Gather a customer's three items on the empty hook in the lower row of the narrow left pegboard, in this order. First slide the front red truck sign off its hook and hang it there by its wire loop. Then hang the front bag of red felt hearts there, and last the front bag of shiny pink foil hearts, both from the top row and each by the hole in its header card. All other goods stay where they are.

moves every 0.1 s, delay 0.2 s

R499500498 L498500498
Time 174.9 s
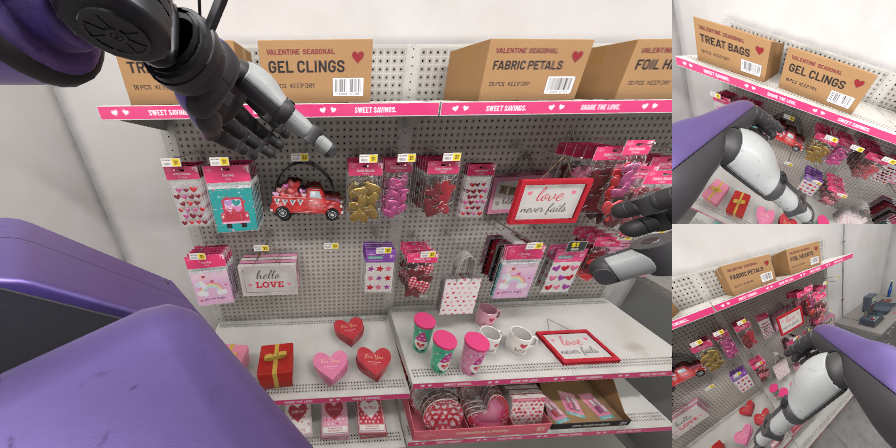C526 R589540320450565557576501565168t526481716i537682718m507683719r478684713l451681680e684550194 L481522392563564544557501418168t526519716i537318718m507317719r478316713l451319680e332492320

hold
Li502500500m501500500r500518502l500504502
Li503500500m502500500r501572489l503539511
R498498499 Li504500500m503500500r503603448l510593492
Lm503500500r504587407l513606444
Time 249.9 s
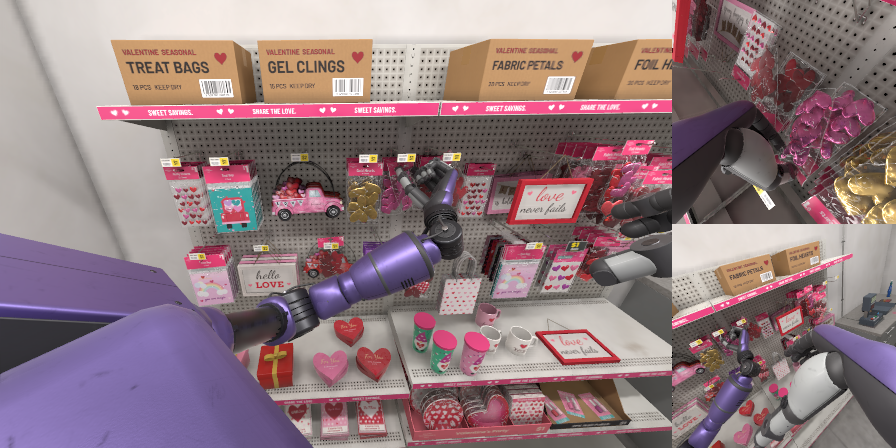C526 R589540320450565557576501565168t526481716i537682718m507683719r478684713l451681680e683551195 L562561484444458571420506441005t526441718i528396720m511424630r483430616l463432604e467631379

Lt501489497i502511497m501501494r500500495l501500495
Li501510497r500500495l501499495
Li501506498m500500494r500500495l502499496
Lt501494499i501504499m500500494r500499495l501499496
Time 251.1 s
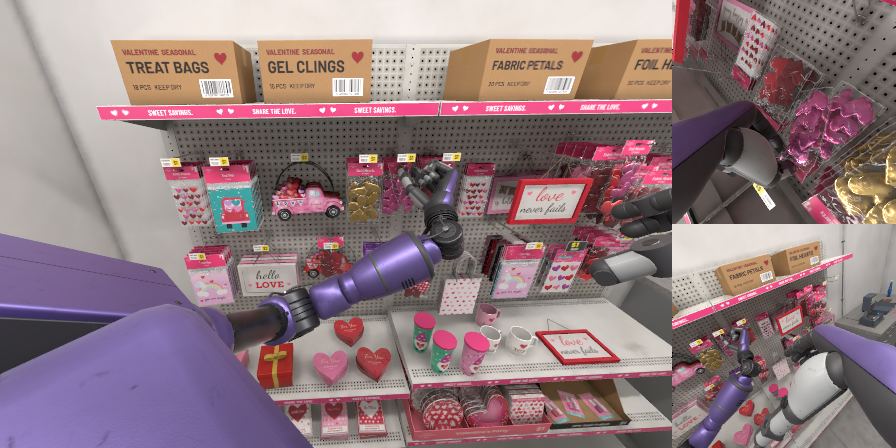C526 R589540320450565557576501565168t526481716i537682718m507683719r478684713l451681680e683551195 L562562483444458572419506441000t527434716i529406718m511423612r483428600l462428590e467631379

hold
Lr499498499
Lm500500499
hold
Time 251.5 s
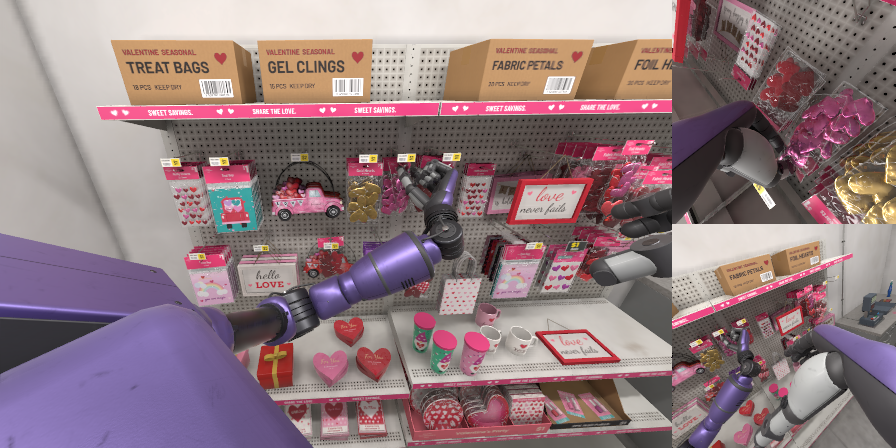C526 R589540320450565557576501565168t526481716i537682718m507683719r478684713l451681680e683551195 L562561483444458572419506441000t527434716i529406718m512421610r483425598l461426589e467632379

hold
hold
hold
hold
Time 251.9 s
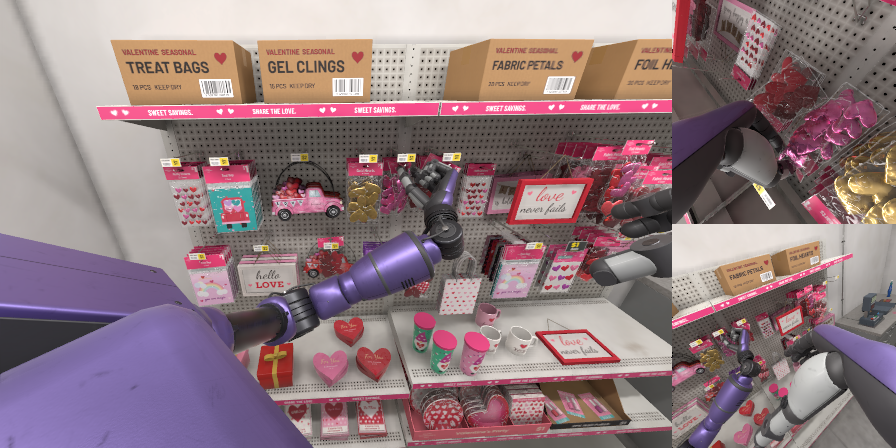C526 R589540320450565557576501565168t526481716i537682718m507683719r478684713l451681680e683551195 L562561483444458572419506441000t527434717i529406718m512421610r482425598l461426589e467632379

hold
hold
hold
hold
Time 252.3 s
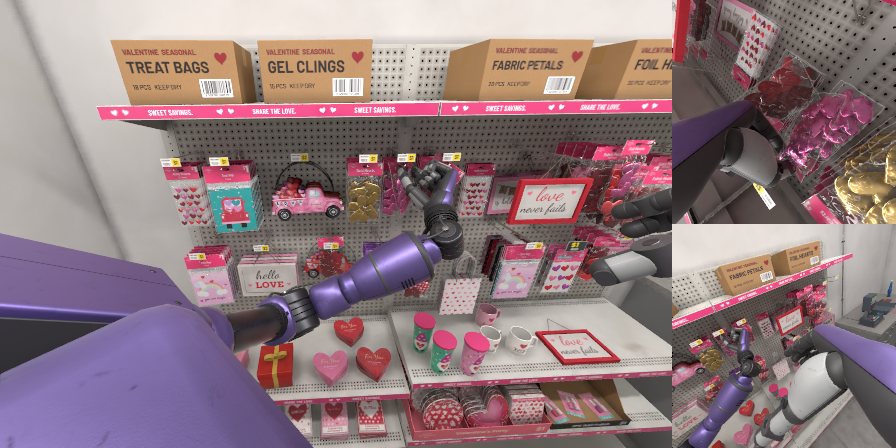C526 R589540320450565557576501565168t526481716i537682718m507683719r478684713l451681680e683551195 L562561483444458572419506441000t527434716i529406718m512421610r482425598l461426589e467632379

hold
hold
hold
hold
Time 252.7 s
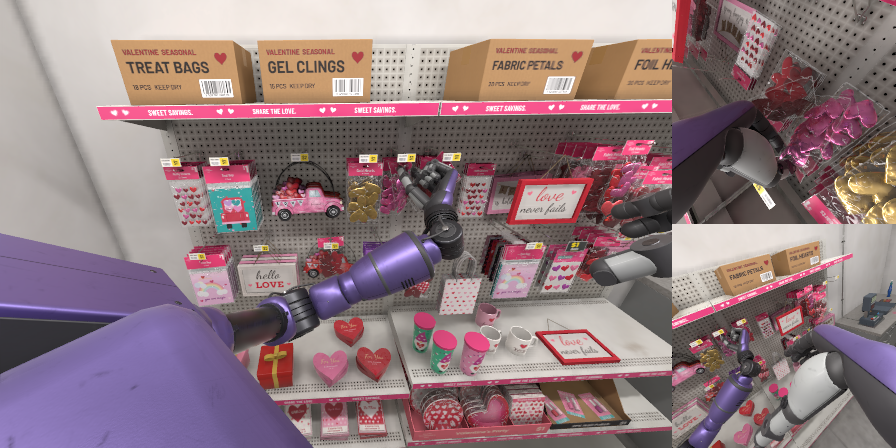C526 R589540320450565557576501565168t526481716i537682718m507683719r478684713l451681680e683551195 L562561483444458572419506441000t527434716i529406718m512421610r482425598l461426589e467632379

hold
hold
hold
hold
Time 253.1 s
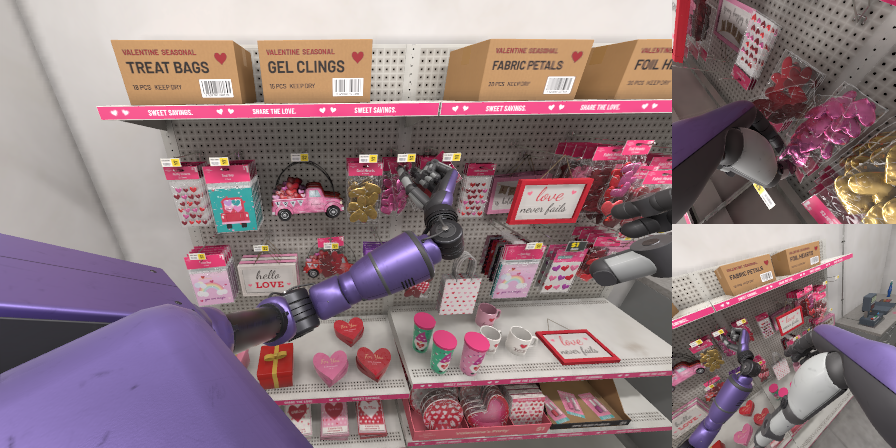C526 R589540320450565557576501565168t526481716i537682718m507683719r478684713l451681680e683551195 L562561483445458572419506441000t527434716i529406718m512421610r482425598l461426589e467632379

hold
hold
hold
hold
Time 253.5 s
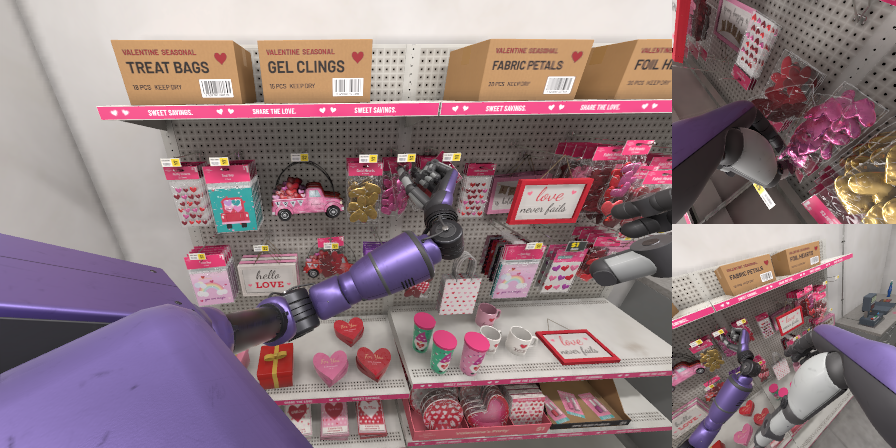C526 R589540320450565557576501565168t526481716i537682718m507683719r478684713l451681680e683551195 L562561483445458572419506441000t526434716i529406718m512421610r482425598l461426589e467632379

hold
hold
hold
hold
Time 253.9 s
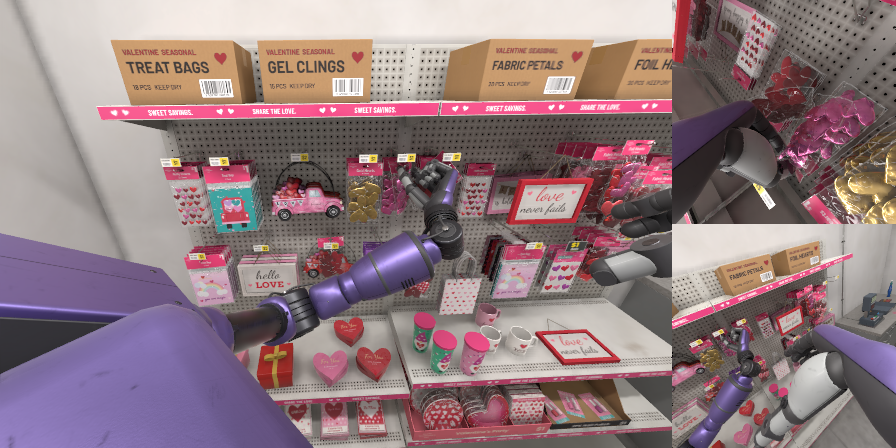C526 R589540320450565557576501565168t526481716i537682718m507683719r478684713l451681680e683551195 L562561483445458572419506441000t526434716i529406718m512421610r482425598l461426589e467632379

hold
hold
hold
hold
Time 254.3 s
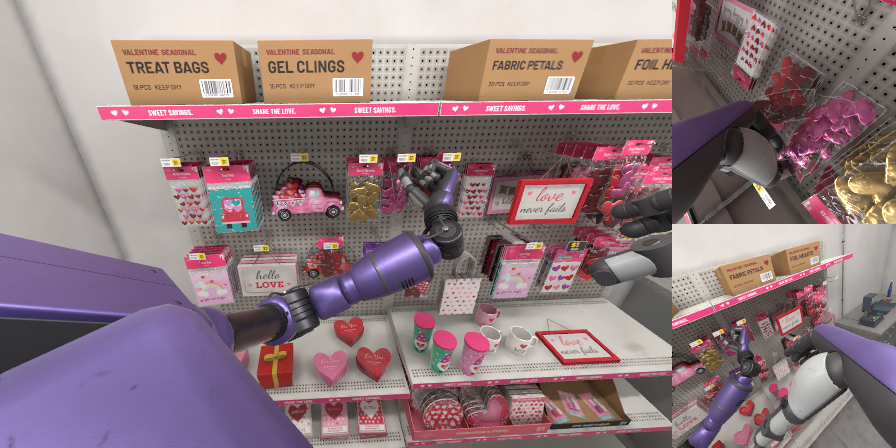C526 R589540320450565557576501565168t526481716i537682718m507683719r478684713l451681680e683551195 L562561483445458572419506441000t526434716i529406718m512421610r482425598l461426589e467632379

hold
hold
hold
hold
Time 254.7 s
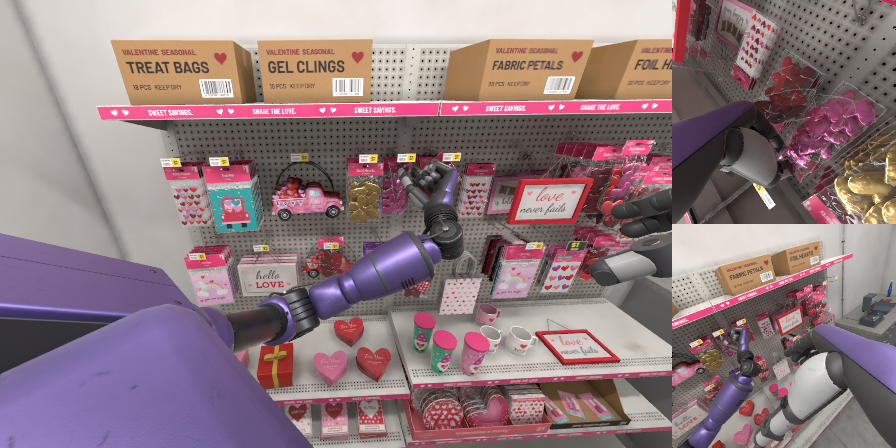C526 R589540320450565557576501565168t526481716i537682718m507683719r478684713l451681680e683551195 L562561483445458572419506441000t526434716i529406718m512421610r482425598l461426589e467632379

hold
hold
hold
hold
